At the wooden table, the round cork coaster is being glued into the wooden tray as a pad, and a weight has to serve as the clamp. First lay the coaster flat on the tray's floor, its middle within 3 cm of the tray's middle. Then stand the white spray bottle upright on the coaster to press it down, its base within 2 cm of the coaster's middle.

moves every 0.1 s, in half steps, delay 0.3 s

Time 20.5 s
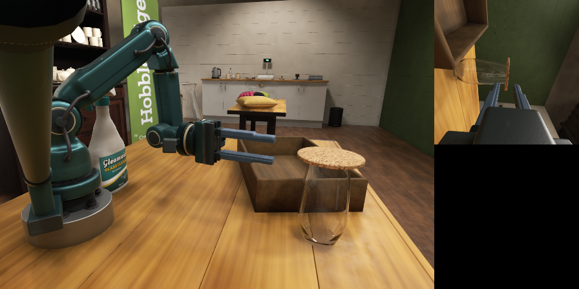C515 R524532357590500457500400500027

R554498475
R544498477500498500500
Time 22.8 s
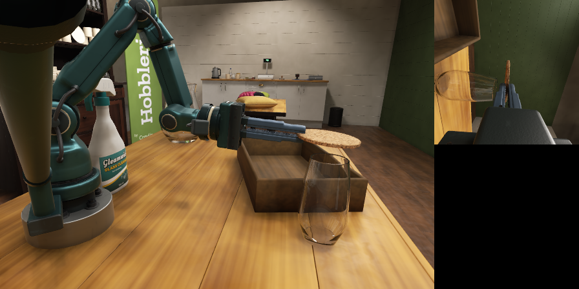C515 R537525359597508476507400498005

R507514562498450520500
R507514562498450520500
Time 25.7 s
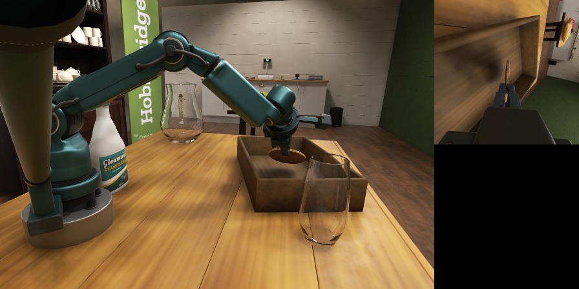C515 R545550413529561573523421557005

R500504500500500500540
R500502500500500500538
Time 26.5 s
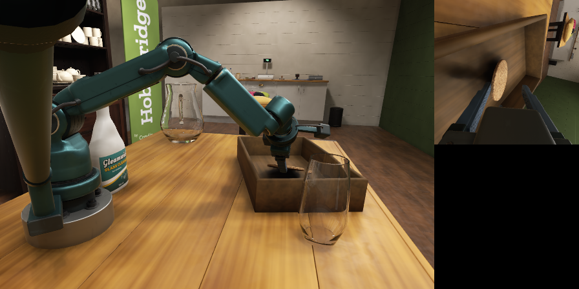C515 R545555413529562573523421557060

R498524496486500506500
hold
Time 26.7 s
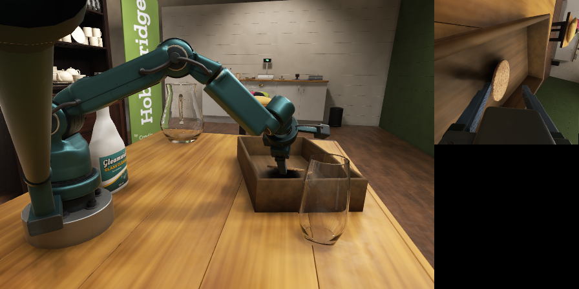C515 R545556413528564571524424560060

hold
hold
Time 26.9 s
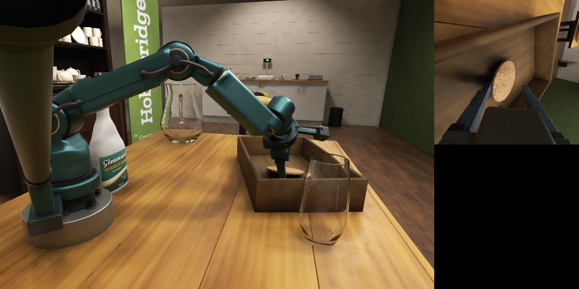C515 R545559412527569567525428564060

hold
R494492484
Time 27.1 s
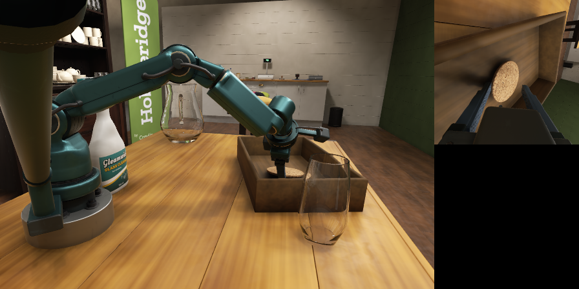C515 R544561412526572565526430566060

R486478470
R473446460502498502500
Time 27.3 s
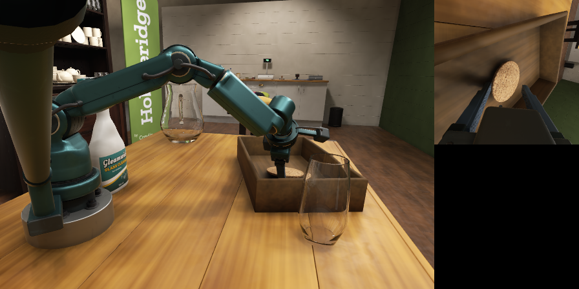C515 R544561412525572565527430567060

R458416465504494508500
R428402483510488518500
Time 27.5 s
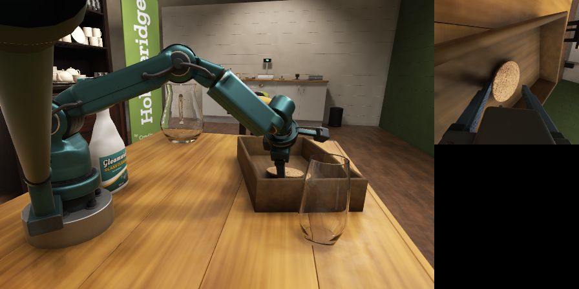C515 R544560410526572565527430567060

R400402501512482528500
R380414518515476536500
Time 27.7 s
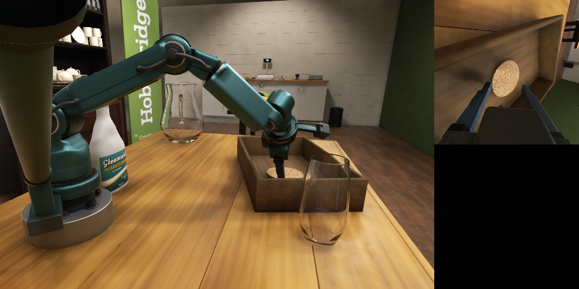C515 R542556408525572565526430567060

R372426524515474542482
R368440524511472546500
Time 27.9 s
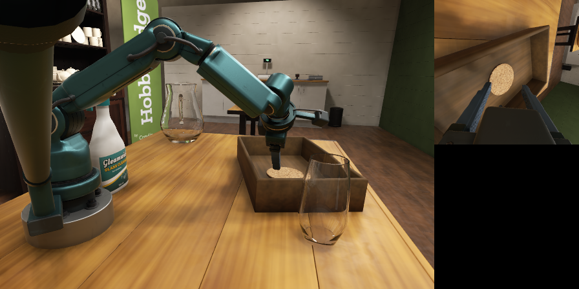C515 R535547406518571568528430565060

R370448518507470548500
R372456514503468548500
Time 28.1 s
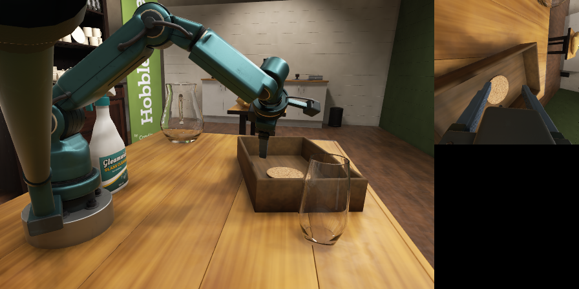C515 R528542408510570571530430565060

R376462508499468548500
R378468502495468546500
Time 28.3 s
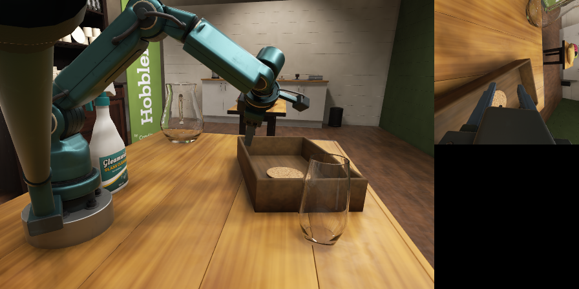C515 R515536410493567574535432565042

R382472496491468546500
R386476490487468544500
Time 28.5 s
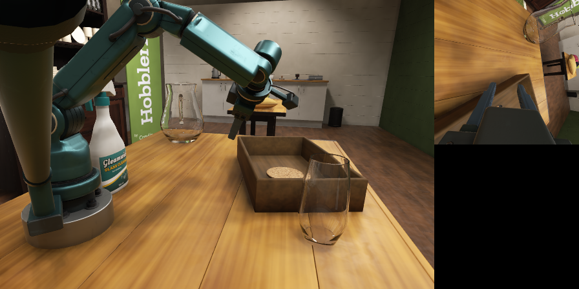C515 R506533410479565573537437568042

R390480486483468542500
R394484479479468540500
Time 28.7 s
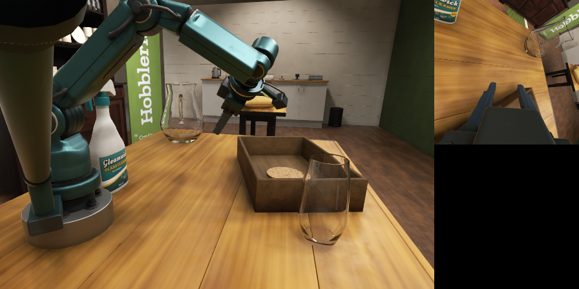C515 R497531410465564569539443572042

R396486475477468538500
R400488471475468536500
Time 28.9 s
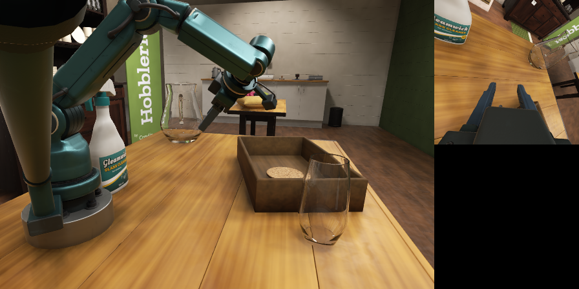C515 R488529409453562563539450578042

R404490467470468532500
R408492465468466530500
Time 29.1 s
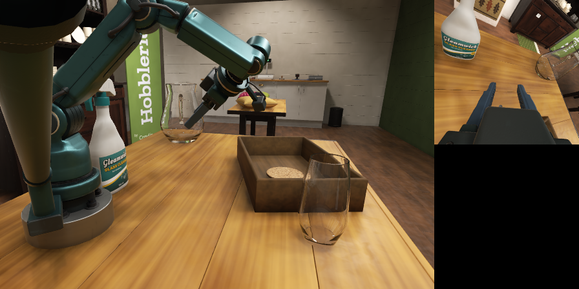C515 R482528408444560557537457582042

R411492461466466526500
R413494459466466522500
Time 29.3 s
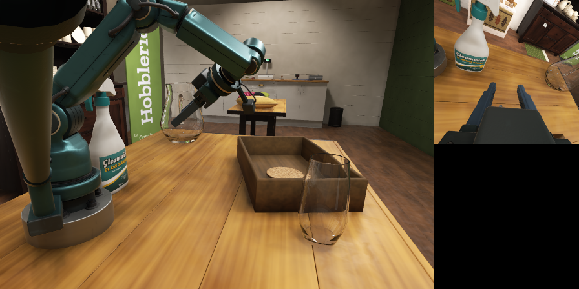C515 R472527405432557545533469589042

R417496459466468518500
R428496465470472514500
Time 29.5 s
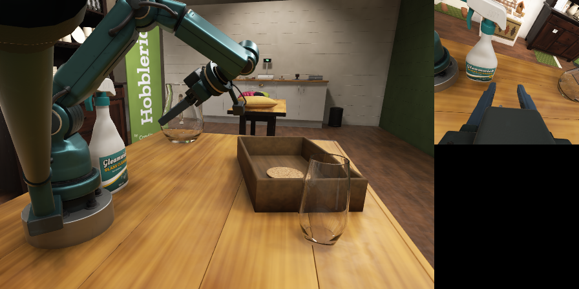C515 R467527403426556536528476593042

R440498471476478510500
R460498483
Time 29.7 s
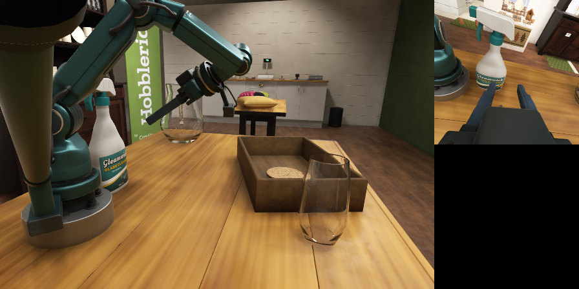C515 R460526400420554524520486597042

hold
R492500496
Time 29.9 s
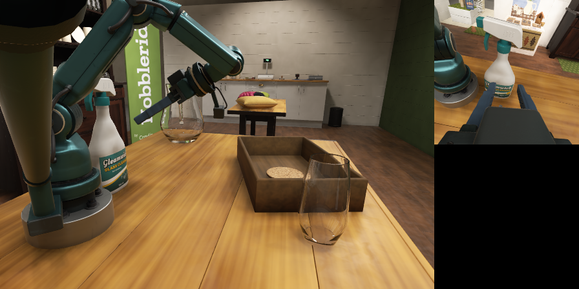C515 R454526397416553514513495599042

hold
hold
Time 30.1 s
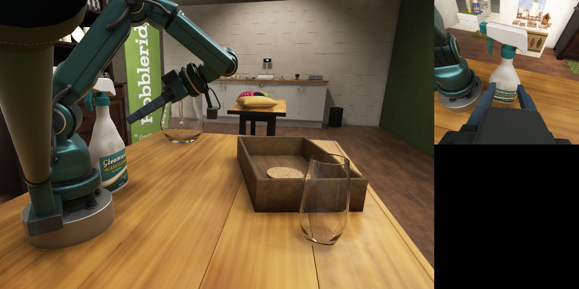C515 R451526396415552508509500600042

hold
R482500502
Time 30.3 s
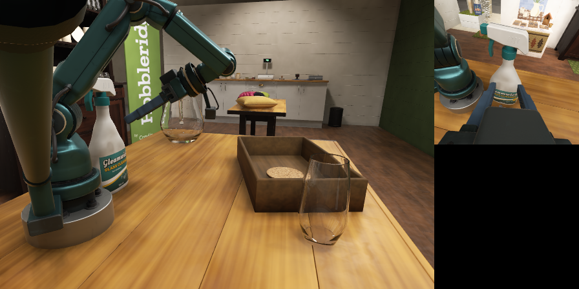C515 R450526396415552508509500600042

R462500505
R432500507
R414498507
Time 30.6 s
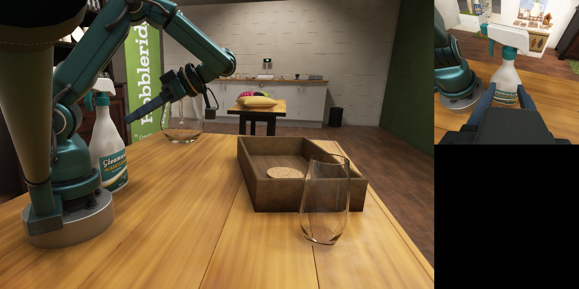C515 R450526396415552508509500600042

R408498507
R414498507
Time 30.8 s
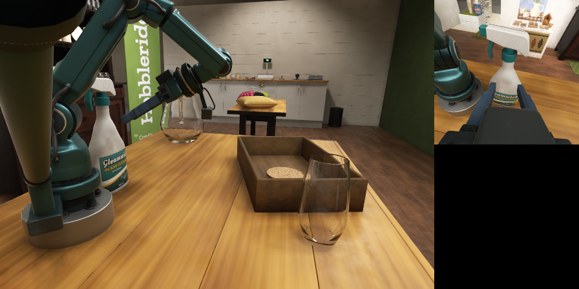C515 R447526396415552508509500600042

R428500505
R446500505
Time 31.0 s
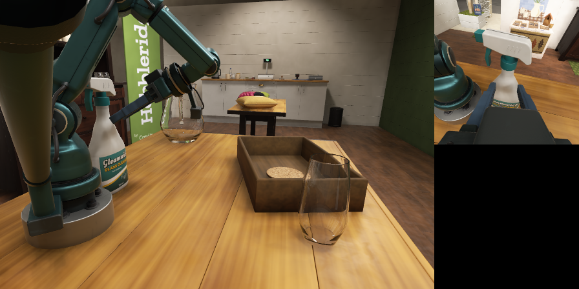C515 R440526397415552508509500600042

R466500502
hold
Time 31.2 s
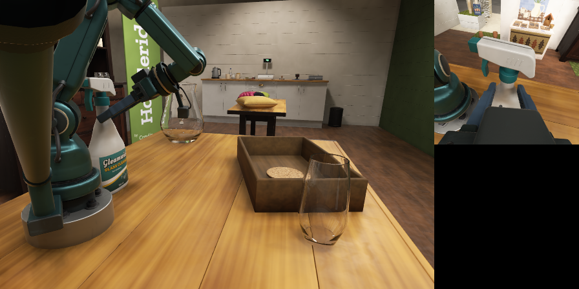C515 R434526397415552508509500600042

hold
hold
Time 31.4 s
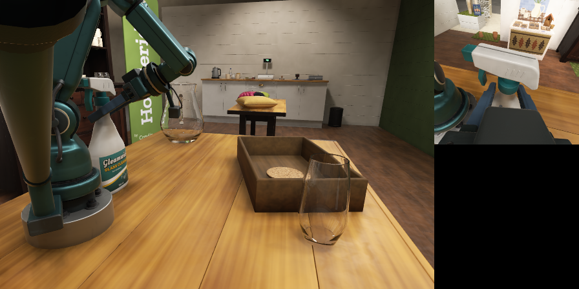C515 R429526397415552508509500600042

hold
R500500500500500500460
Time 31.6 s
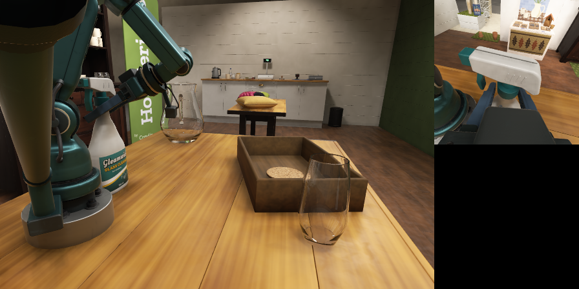C515 R428526397415552508509500600042

R500500500500500500460
R500500500500500500471
hold
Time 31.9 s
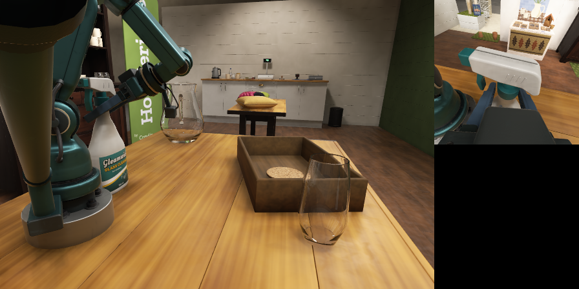C515 R428526397415552508509500600042

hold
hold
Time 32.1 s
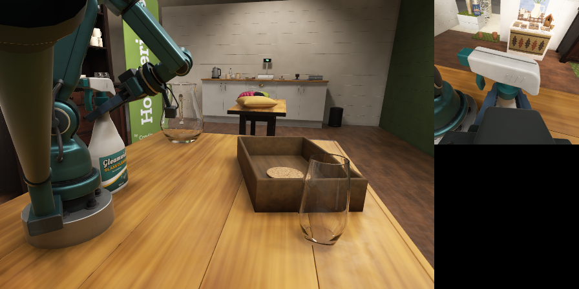C515 R428526398415552508509500600030

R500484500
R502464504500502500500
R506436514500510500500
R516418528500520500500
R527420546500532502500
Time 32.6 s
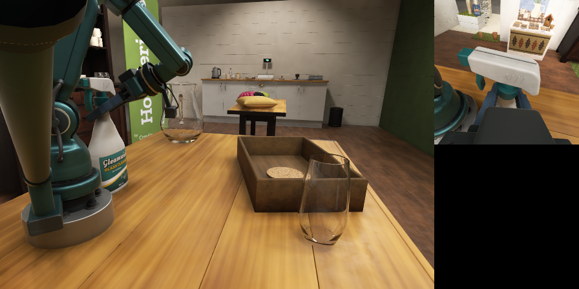C515 R428525397415552508509500600030

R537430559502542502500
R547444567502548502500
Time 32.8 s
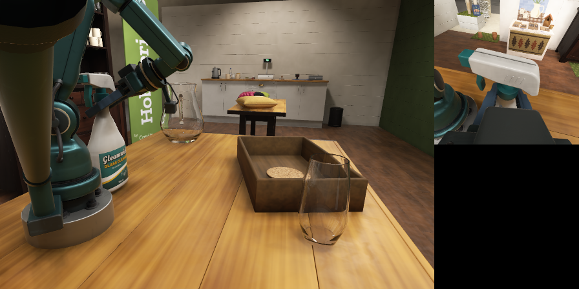C515 R428522398415552509510500599032

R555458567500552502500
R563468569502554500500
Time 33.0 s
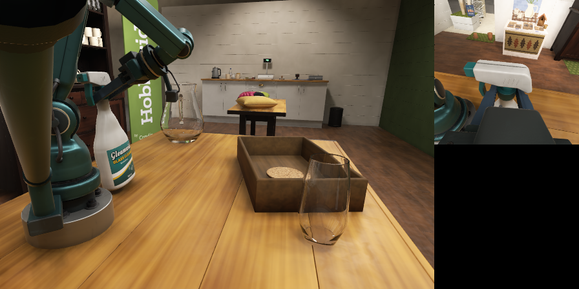C515 R431514402417552517520500598035

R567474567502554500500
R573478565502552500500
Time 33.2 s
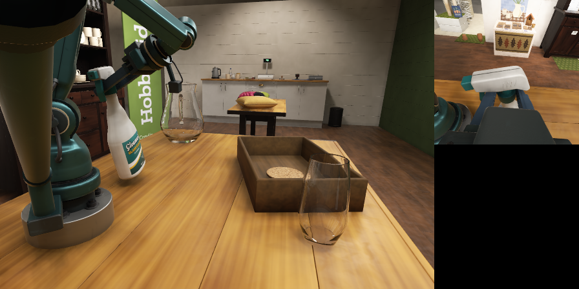C515 R434510407419552527532500595036

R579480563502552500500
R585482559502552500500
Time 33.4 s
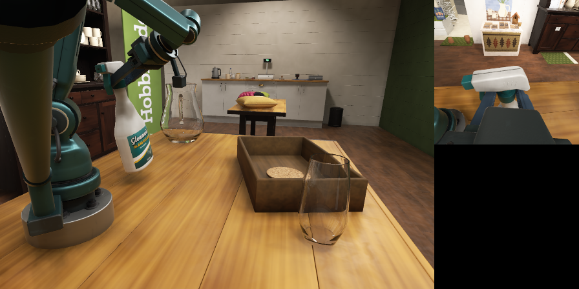C515 R439508413424552539546501589036

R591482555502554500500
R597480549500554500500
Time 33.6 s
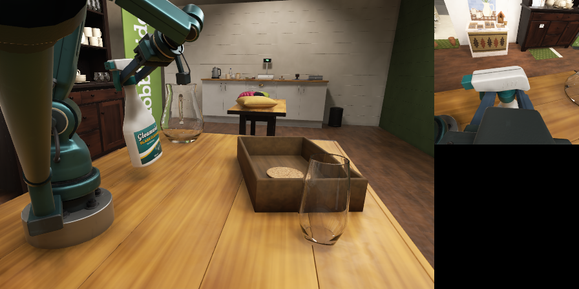C515 R444506418430552549558501582035

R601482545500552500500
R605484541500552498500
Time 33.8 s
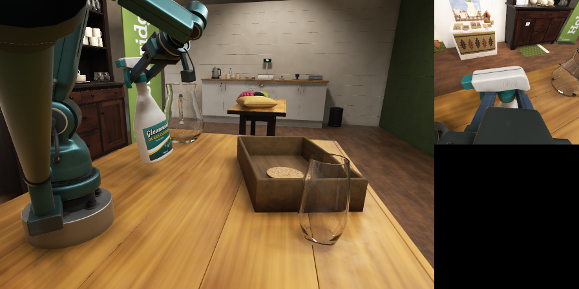C515 R449506421435552556566500575035

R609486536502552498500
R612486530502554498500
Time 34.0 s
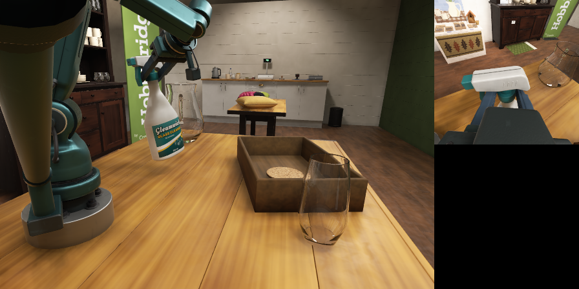C515 R458504426447552567578501562035

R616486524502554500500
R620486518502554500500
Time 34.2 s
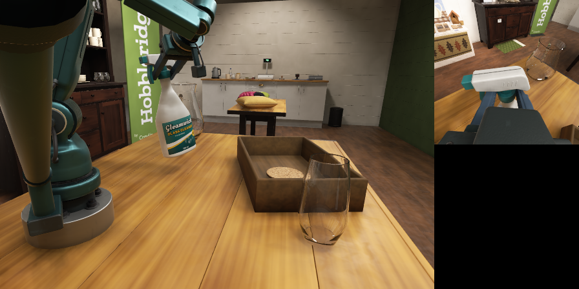C515 R464503429454552572584501554035

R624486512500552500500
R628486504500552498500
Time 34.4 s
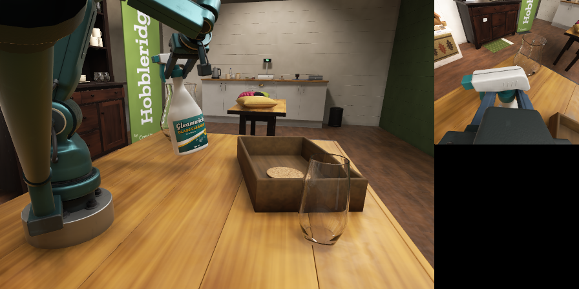C515 R473503431464552578591500542035

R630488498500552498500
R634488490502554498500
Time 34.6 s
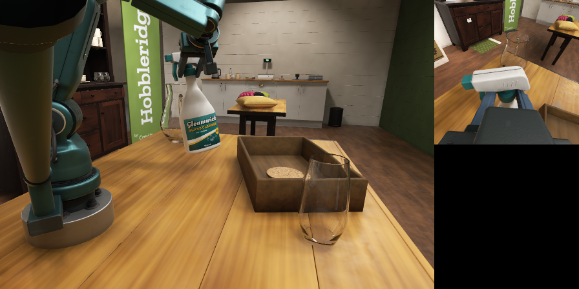C515 R482502433476552582596501528035

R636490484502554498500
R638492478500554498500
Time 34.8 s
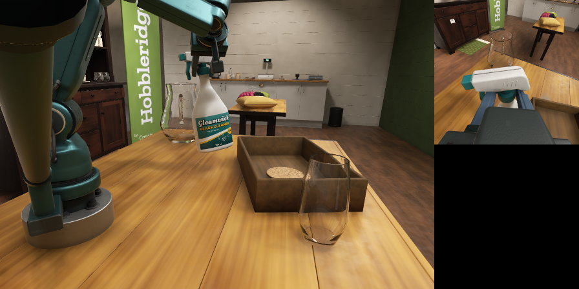C515 R492501434487552584599501515035

R640498470500552498500
R641508462498552498500
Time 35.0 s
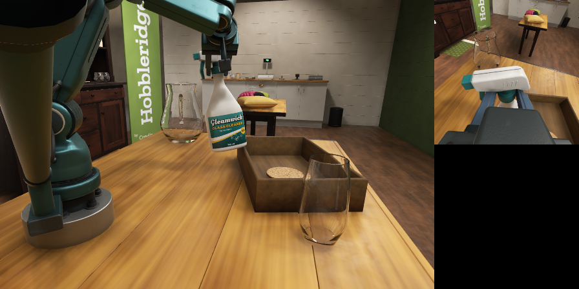C515 R502500434499552586600500500035

R643520456496552496500
R641536452494550496500
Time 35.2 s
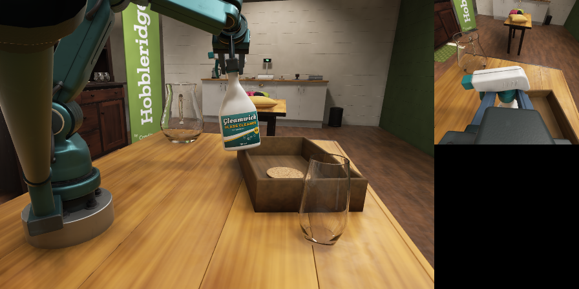C515 R512499433511551585599501486035

R631550456496546496500
R608570464496536496500
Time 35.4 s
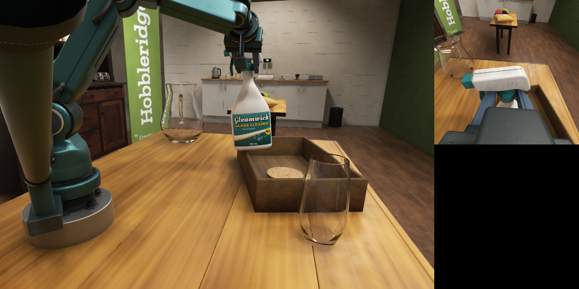C515 R523499430522550584596503473035

R580584479496524496500
R548584491
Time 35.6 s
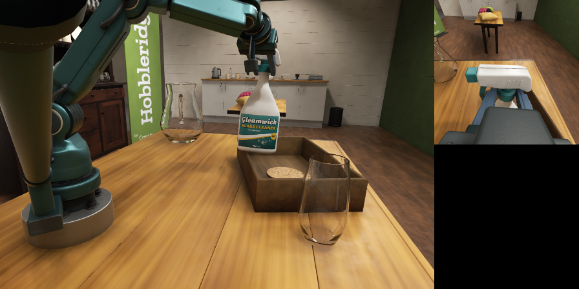C515 R534500427534551579592502460033

R522580500
R504568504
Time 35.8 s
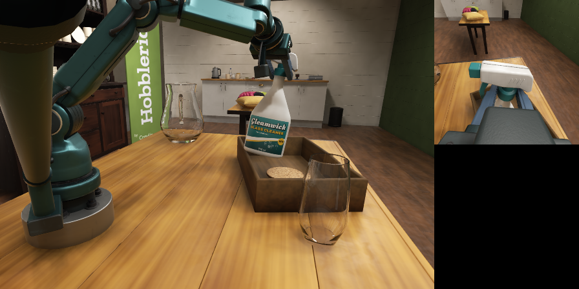C515 R543504423543550575586502449034

R494550506490496500500
hold
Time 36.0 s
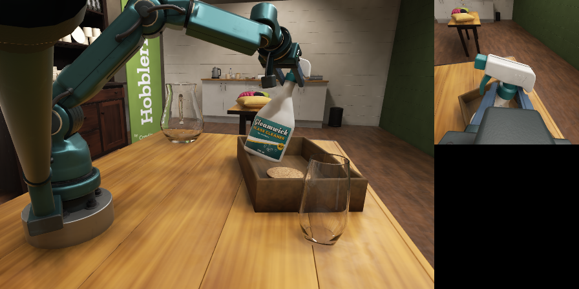C515 R549508422548548573583502444036

hold
R498502502
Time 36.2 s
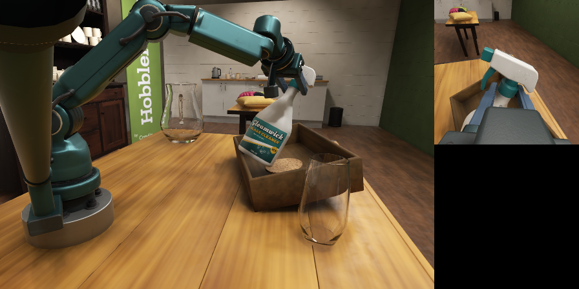C515 R550514422547550573583503444038

R498496502
R498498500
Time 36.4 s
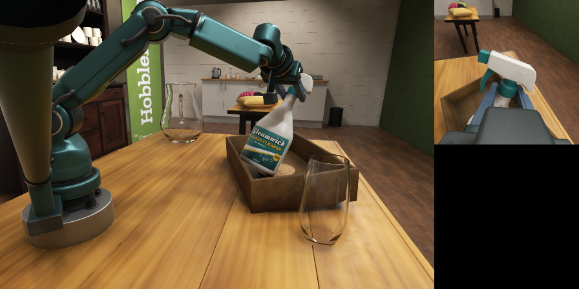C515 R550517422548551572583501444033

hold
R498496500
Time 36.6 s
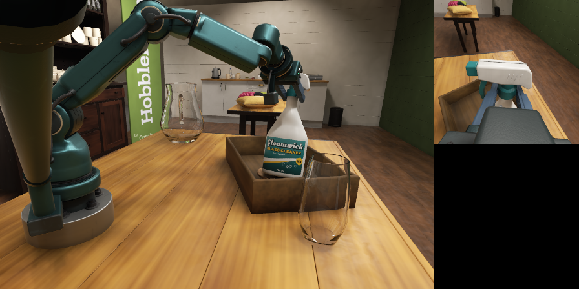C515 R550516422548551571583500445033

R496488500502500500500
R492478500504500498500
